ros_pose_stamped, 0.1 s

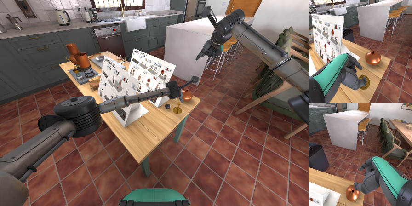R 723 -256 1065, 35 32 -88, 67 -74 0, 26, tips 15 18 124, 15 76 126, 6 44 75, -10 41 66, -21 39 60. L 607 -161 858, 11 -47 -87, -98 -21 0, 16, tips 15 -24 124, 16 -66 124, 6 -43 73, -10 -40 65, -21 -39 59. Base. Head 0 38. Camera 144 0 1291, 70 0 -71, 0 -100 0
right_pose: {position: {x: 0.7231, y: -0.2564, z: 1.0651}, orientation: {x: -0.904, y: -0.350, z: -0.226, w: 0.090}}
right_gripper: {position: 0.0264}
right_thumb: {thumb_x: 0.0150, thumb_y: 0.0182, thumb_z: 0.1244}
right_index: {index_x: 0.0150, index_y: 0.0756, index_z: 0.1256}
right_middle: {middle_x: 0.0062, middle_y: 0.0435, middle_z: 0.0746}
right_ring: {ring_x: -0.0099, ring_y: 0.0405, ring_z: 0.0661}
right_little: {little_x: -0.0215, little_y: 0.0390, little_z: 0.0596}
left_pose: {position: {x: 0.6071, y: -0.1608, z: 0.8582}, orientation: {x: 0.754, y: -0.607, z: 0.196, w: 0.157}}
left_gripper: {position: 0.0163}
left_thumb: {thumb_x: 0.0154, thumb_y: -0.0236, thumb_z: 0.1236}
left_index: {index_x: 0.0157, index_y: -0.0664, index_z: 0.1245}
left_middle: {middle_x: 0.0063, middle_y: -0.0434, middle_z: 0.0730}
left_ring: {ring_x: -0.0099, ring_y: -0.0403, ring_z: 0.0651}
left_little: {little_x: -0.0213, little_y: -0.0392, little_z: 0.0585}
base: {forward: 0.0000, left: 0.0000, turn_left: 0.000}
head: {pan: -0.001, tilt: 0.663}

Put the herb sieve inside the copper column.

right_pose: {position: {x: 0.7230, y: -0.2562, z: 1.0652}, orientation: {x: -0.904, y: -0.350, z: -0.226, w: 0.090}}
right_thumb: {thumb_x: 0.0148, thumb_y: 0.0176, thumb_z: 0.1249}
right_index: {index_x: 0.0150, index_y: 0.0750, index_z: 0.1254}
right_middle: {middle_x: 0.0066, middle_y: 0.0435, middle_z: 0.0745}
right_ring: {ring_x: -0.0104, ring_y: 0.0404, ring_z: 0.0662}
right_little: {little_x: -0.0210, little_y: 0.0390, little_z: 0.0603}
left_pose: {position: {x: 0.6071, y: -0.1610, z: 0.8586}, orientation: {x: 0.754, y: -0.607, z: 0.196, w: 0.157}}
left_gripper: {position: 0.0230}
left_thumb: {thumb_x: 0.0153, thumb_y: -0.0204, thumb_z: 0.1245}
left_index: {index_x: 0.0147, index_y: -0.0734, index_z: 0.1255}
left_middle: {middle_x: 0.0063, middle_y: -0.0435, middle_z: 0.0750}
left_ring: {ring_x: -0.0102, ring_y: -0.0403, ring_z: 0.0668}
left_little: {little_x: -0.0213, little_y: -0.0392, little_z: 0.0595}
base: {forward: 0.0001, left: -0.0002, turn_left: 0.000}
